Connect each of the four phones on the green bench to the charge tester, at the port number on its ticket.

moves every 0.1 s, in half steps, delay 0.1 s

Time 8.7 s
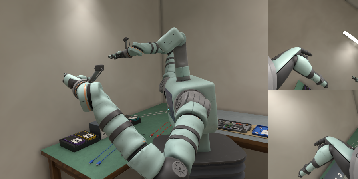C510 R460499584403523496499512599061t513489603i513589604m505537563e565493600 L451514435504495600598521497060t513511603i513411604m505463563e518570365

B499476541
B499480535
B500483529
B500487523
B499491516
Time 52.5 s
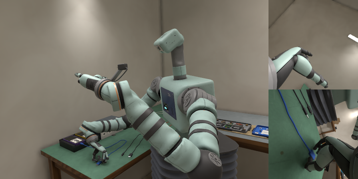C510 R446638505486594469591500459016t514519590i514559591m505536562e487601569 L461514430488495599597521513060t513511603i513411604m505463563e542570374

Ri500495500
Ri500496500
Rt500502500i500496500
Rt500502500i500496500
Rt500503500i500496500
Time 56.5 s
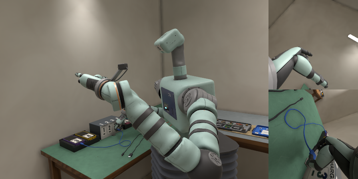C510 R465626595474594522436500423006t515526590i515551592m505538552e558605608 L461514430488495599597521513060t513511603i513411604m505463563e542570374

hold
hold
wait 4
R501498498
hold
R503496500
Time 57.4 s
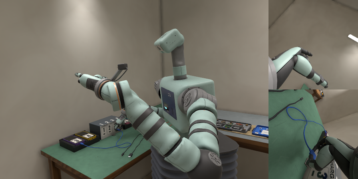C510 R465627594474594522436500423006t515526590i515551592m505538553e558605608 L461514431488495599597521513060t513511603i513411604m505463563e542570374

hold
R501502508
R503508520498496499500
R503512530497494498500
R501514533498494499500
R496510529498494499500
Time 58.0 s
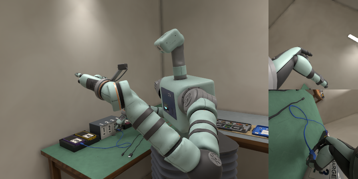C510 R465628598474594520438500422006t515526590i515551592m505538553e559604609 L461514430488495599597521513060t513511603i513411604m505463563e542570374

R491504523e485500504
R491500516
R493500510
R495498506
R498496503
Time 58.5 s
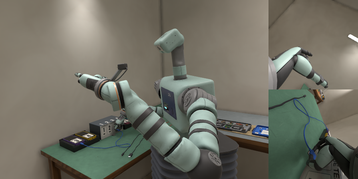C510 R463631604474595519440500420006t515526590i515551592m505538553e556603610 L461514431488495599597521513060t513511603i513411604m505463563e542570374

hold
hold
R503498500t500508496i502491495
R503500500t500510496i502490495
R500500500503498500500i502490494
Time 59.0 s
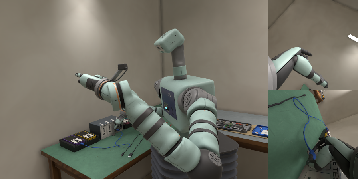C510 R462630604474595519440500420006t515526590i515551591m505538553e556603611 L461514431488495599597521513060t513511603i513411604m505463563e542570374

R498498503t500511495i502489494
R496498505501496498500
R496498505502494497500t500512494i502488493
R494498505502492497500t500515493i503486492
R493498507502492497500t500517491i503484490
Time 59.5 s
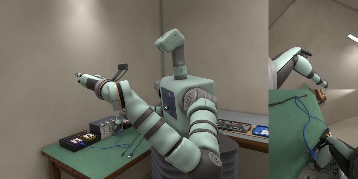C510 R462631604475595520442502418006t516526590i515551591m505538553e554602612 L461514430488495599597521513060t513511603i513411604m505463563e542570374

R493498507504492498500t501519490i504482489
R494498505503494500500t501521488i504481487
R495498504t501524486i504479485
R495498504501498498500
hold
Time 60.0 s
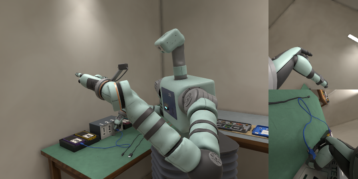C510 R461631605475595521447505415006t517525591i515550591m505538553e552601614 L462514430488495599597521513060t513511603i513411604m505463563e542570374

Rt500524485
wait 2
R498498503t500513494i502488494
R499498502t501500500i500499500
R500498503t500499500i500501500
Rt500498500i500502500
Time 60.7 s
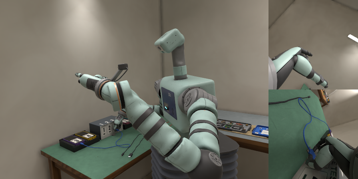C510 R461631605476595521448506415007t517525591i515550592m505538553e552601614 L461514430488495599597521513060t513511603i513411604m505463563e542570374

R502498501t499498500i500502500
R504496498t499497500i500503500
Rt498496500i499505500m500499503
Rt498498500m500500505
R502498501t498500500m500500505
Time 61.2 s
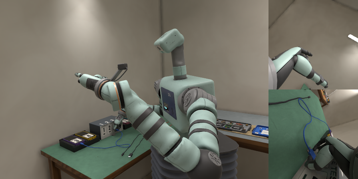C510 R461631605476595521448506415013t516520591i515555592m505537554e552600614 L461514431488495599597521513060t513511603i513411604m505463563e542570374

Rm500500505
R504498498499502502500t499501499m500500504
R517500487498508503500t500501499m500499504
R527502480496514505500t500504500i500497500
R521500488497518508500t501505500i501495500
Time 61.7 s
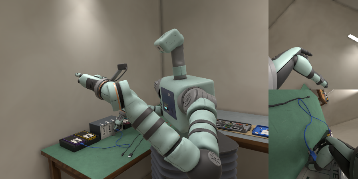C510 R463631604475595521444504417013t514521591i514557592m505537562e554601613 L461514431488495599597521513060t513511603i513411604m505463563e542570374

R507496497497518508500i501495500e518520471
R500498500498512503500i501495500
Rt500502500i501495500
Ri500495500
Rt499502500i500495500
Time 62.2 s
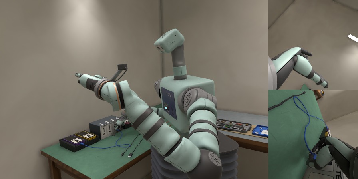C510 R464631603474594522435500424004t515527591i516549592m505536562e559605608 L461514430488495599597521513060t513511603i513411604m505463563e542570374

R502496501t499503500i500495500
Rt500504499i501495499
R499496502t500504499
R498494503t500500499i500499499
R496494505t501507497i501493496m500500499
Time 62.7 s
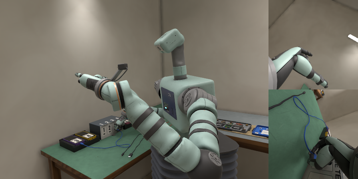C510 R464631603474594522435500424000t515530591i516544592m505536562e559605608 L461514430488495599597521513060t513511603i513411604m505463563e542570374

R495498506t502513492i503487491m500500497
R493500510t502517490i504484488
R490500510m500500497
R491498513m500500497
R489498515t502516491
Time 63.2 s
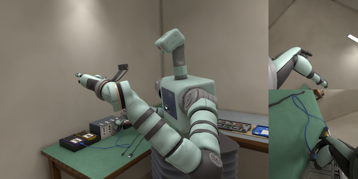C510 R463631603474594522435500424000t515531589i516543591m506536559e557605609 L462514430488495599597521513060t513511603i513411604m505463563e542570374

R489498515m500500497
hold
hold
R489498515m500500498
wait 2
R495498511t501512494i503488492m500501499
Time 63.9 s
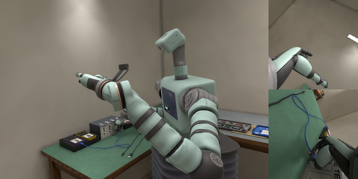C510 R463631603474594522436500423000t516531589i516543591m506536554e557605609 L462514430488495599597521513060t513511603i513411604m505463563e542570374

R498498506t500510496i502490494m500501499
R500496503t500508497i502492496m500501499
R504496501t500506497i501493496m500501499
R506496499t500505498i501494497
R507498497
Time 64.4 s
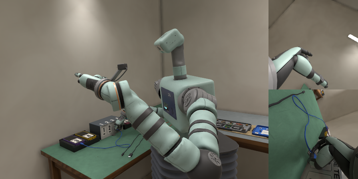C510 R463631603474594522435500424000t515531590i518544592m506538553e558604609 L461514431488495599597521513060t513511603i513411604m505463563e542570374

Rt500504498i499495497
Ri501495497
Rt501504498m500500501
hold
Rm500499501
Rt501501499i500499498m500499503
R503496500t500497500i499505499m500499506
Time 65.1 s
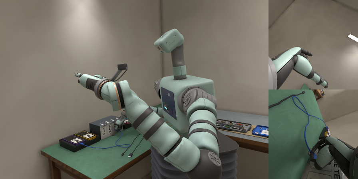C510 R463631603474594522435500424000t514530590i517544592m506538553e558604609 L461514431488495599597521513060t513511603i513411604m505463563e542570374

Rt500495500i498510499m500499507
R504492498t500495500i498510500m500500506
R505476496i499506500
R507458490500496500500e497486518
R509440474500482500500t500498500i500502500e491474530
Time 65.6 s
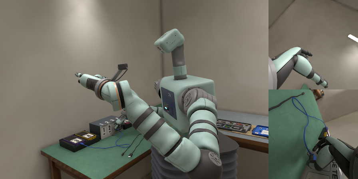C510 R464628602474594522435500424007t514525590i515554591m506537562e558603610 L461514430488495599597521513060t513511603i513411604m505463563e542570374

R511432454500468500500e482464542
R510448438500456500500e473468537
R504470429500448500500e462478529
R503482428500446500500e455484522
R506488430498446499500e454488516
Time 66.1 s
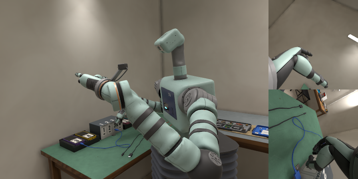C510 R465615589468594514462501407010t514524590i515556591m506537562e553596619 L461514431488495599597521513060t513511603i513411604m505463563e542570374

R508490434497446500500
R507494436497446500500
R507496439500446500500
R509496440500446500500
R512498439498446499500e439498496
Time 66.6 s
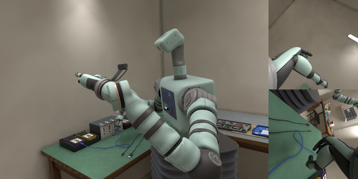C510 R467614570466594497512501401010t514523590i515556591m506537562e539592622 L461514431488495599597521513060t513511603i513411604m505463563e542570374

R513500441498446499500
R513500441497448500500
R513502441497448500500
R514504439500448500500
R515504435500448500500e429506466
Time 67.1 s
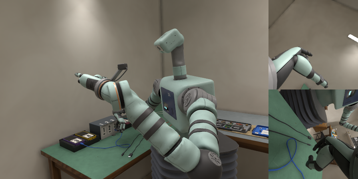C510 R470614553472594480559500419010t514523590i515556591m506537562e522591620 L461514431488495599597521513060t513511603i513411604m505463563e542570374

R518508431500446500500e428512456
R519512430498448499500e431512448
R520518431498452499500e439516444
R520524435500460500500e452520443
R515528452499474502500
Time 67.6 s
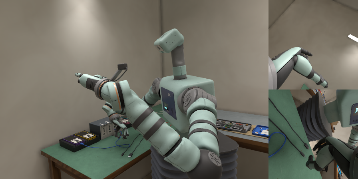C510 R474618533486594469591500458010t514523590i515556591m506537562e503594608 L461514430488495599597521513060t513511603i513411604m505463563e542570374

R511528471499488502500
R507522487
R504512498
R502506501
hold
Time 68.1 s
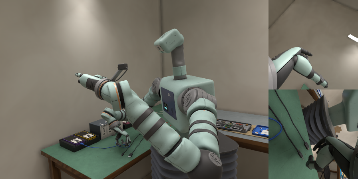C510 R477625525489594468595501469010t514523590i515556591m506537562e500599600 L461514430488495599597521513060t513511603i513411604m505463563e542570374

hold
hold
hold
R500516503
R499536504500502500500
R502542504
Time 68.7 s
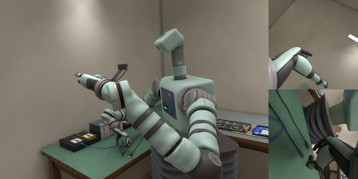C510 R476628526489594468595501469010t514523590i515556591m506537562e501600600 L461514430488495599597521513060t513511603i513411604m505463563e542570374

R502540501500502500500
R500530503e519520487
R502518501t500502500i500497500
R502510501t500505500i500495500
hold
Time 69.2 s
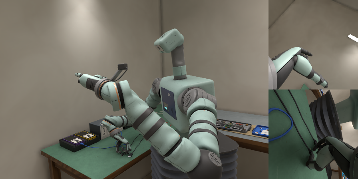C510 R476637526489594468595500468010t514524590i515555591m506537562e506605597 L461514430488495599597521513060t513511603i513411604m505463563e542570374

Ri500495500
Ri500496500
Ri500496500
Rt500501501i500496501
Rt500503500i500496501
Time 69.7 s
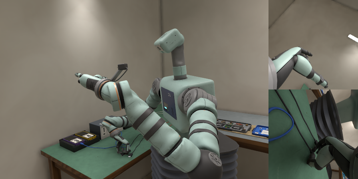C510 R476638526489594468595500468002t514528590i515549591m506537562e507605597 L461514430488495599597521513060t513511603i513411604m505463563e542570374

Rt500500499i500499499
Rt501504497i501497497m500500498
Rt501508495i501493495m500500497
Rt501507497i501494497
R502498501t501503499i501497499m500500497
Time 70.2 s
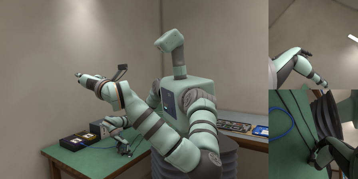C510 R476638526489594468595500468000t515529589i516547590m506537560e507605597 L461514430488495599597521513060t513511603i513411604m505463563e542570374

R500486503500504500500t501505498i501496498
R499466504500512500500i501495498m500500497
R493450507499524502500t501507497i501494497
R482446514500540500500m500500497
R475452521500550500500t501508497i501493497
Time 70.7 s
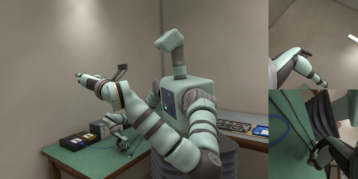C510 R475632527485594469591501458000t515529590i516547591m506537556e506603600 L461514430488495599597521513060t513511603i513411604m505463563e542570374

R471462523498554499500t501510496i501491496m500500498e526500519
R468472524498554499500t501509496i501492496m500500498e529506511
R465480524500552500500t501510495i502491495m500501498e526506509
R465486524500552500500t501509495i502492495e524508508
R465488524499554502500t501508496e526510504
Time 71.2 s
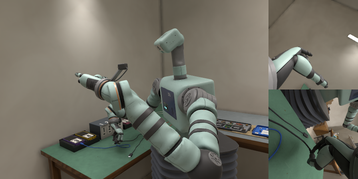C510 R466623533473594480560500420000t515530590i516547591m506537553e512602605 L461514430488495599597521513060t513511603i513411604m505463563e542570374

R465490524500554503500t502509495i501491494e524512500
R468492524502552501500t501508496i500493496e522512496
R466494523500552500500t501509495i499491495e519512491
R465496524500554500500t501511494i499490493e517514490
R464498526502554501500t502513493i502488492e512516487
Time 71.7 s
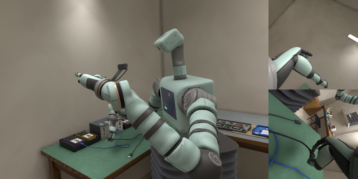C510 R456621540467594496513500401000t514530590i516547592m506538553e519605605 L461514430488495599597521513060t513511603i513411604m505463563e542570374

R462498525502554501500t503514492i503487491
R461498526500554503500t503515491i502485490
R460502528499552502500
R456506530500552500500e497516470
R453508535502552501500e491518464
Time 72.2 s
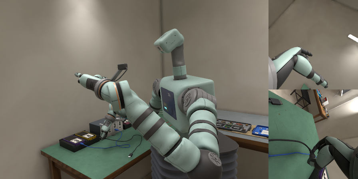C510 R445621548469594513462500407000t515530590i515547592m506538552e521608601 L461514430488495599597521513060t513511603i513411604m505463563e542570374

R455510534502542501500
R462512529502524501500
R472510522502510501500
R484506516
R493500510t501514492i503487491
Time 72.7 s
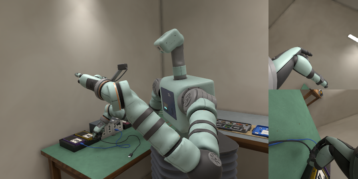C510 R434625557475594522435501424000t515530590i515547592m506538552e518611596 L461514430488495599597521513060t513511603i513411604m505463563e542570374

Rt500509495i502490494
Rt500507497i501493496
hold
hold
R502498501
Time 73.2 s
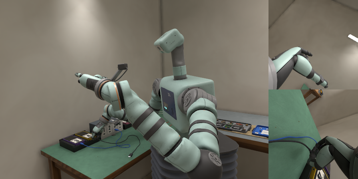C510 R433625558474594522435501424000t515530590i515547592m506538552e518611596 L461514430488495599597521513060t513511603i513411604m505463563e542570374

hold
hold
R500506510495498496500
R498514520491496496500
R496514526491498496500
R494512525494498495500
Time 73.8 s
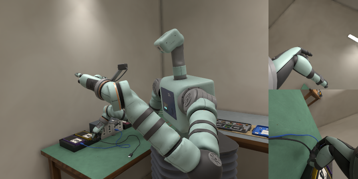C510 R432628560476595518437499423000t515530590i515547592m506538552e518610598 L461514430488495599597521513060t513511603i513411604m505463563e542570374

R494508518
R495502511
R497498508
hold
hold
